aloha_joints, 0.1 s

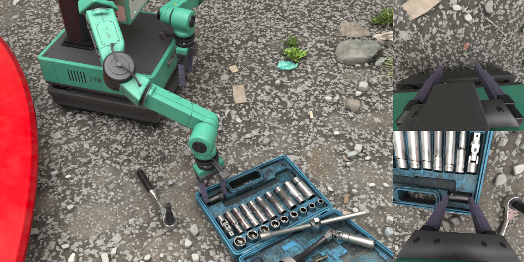R joints 39 48 -52 55 66 -60 -135, 495 -451 49, 15 0 -99, -70 -71 -11, 50. L joints 45 23 -92 125 45 -97 99, 269 -23 136, 0 0 -100, 0 -100 0, 80. Torso joints 100. Camera 715 -1266 1132, -23 68 -70, 96 29 -2
[0.787, 0.406, -1.607, 2.177, 0.780, -1.692, 1.736, 1.00, 0.675, 0.841, -0.908, 0.962, 1.147, -1.052, -2.354, 0.62, 0.100]

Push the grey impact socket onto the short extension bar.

[0.788, 0.406, -1.606, 2.179, 0.781, -1.694, 1.737, 1.00, 0.683, 0.911, -0.930, 1.066, 1.172, -1.083, -2.306, 0.49, 0.099]
